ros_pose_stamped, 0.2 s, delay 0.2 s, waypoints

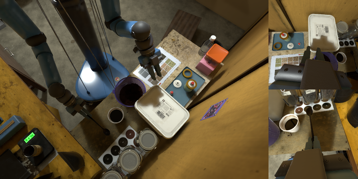R 506 -68 81, 59 40 -70, 57 -82 0, 8. L 453 331 279, 61 19 -77, 30 -95 0, 22. Base. Camera 719 146 952, -32 9 -94, 28 96 0
right_pose: {position: {x: 0.5057, y: -0.0684, z: 0.0806}, orientation: {x: -0.880, y: -0.273, z: -0.371, w: 0.114}}
right_gripper: {position: 0.0075}
left_pose: {position: {x: 0.4528, y: 0.3313, z: 0.2794}, orientation: {x: -0.929, y: -0.142, z: -0.337, w: 0.052}}
left_gripper: {position: 0.0221}
base: {forward: 0.0000, left: 0.0000, turn_left: 0.000}

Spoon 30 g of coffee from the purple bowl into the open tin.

right_pose: {position: {x: 0.5181, y: -0.0616, z: 0.0406}, orientation: {x: -0.881, y: -0.268, z: -0.372, w: 0.114}}
right_gripper: {position: 0.0000}
left_pose: {position: {x: 0.4531, y: 0.3312, z: 0.2789}, orientation: {x: -0.929, y: -0.142, z: -0.337, w: 0.052}}
base: {forward: -0.0004, left: -0.0003, turn_left: 0.000}
